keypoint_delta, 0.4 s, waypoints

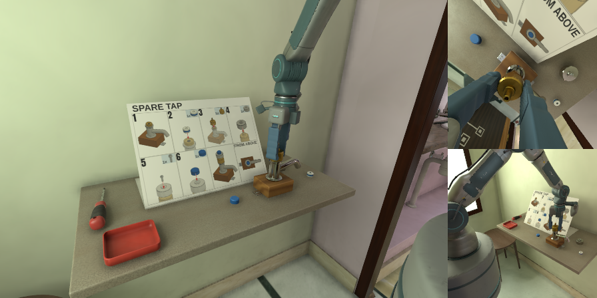R 179 260 662, -1 100 -1, 59 1 81, 41. Base. Camera 381, 1 36 93, 100 -2 0

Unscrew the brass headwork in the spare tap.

R497500501513501504487501497 B500500500
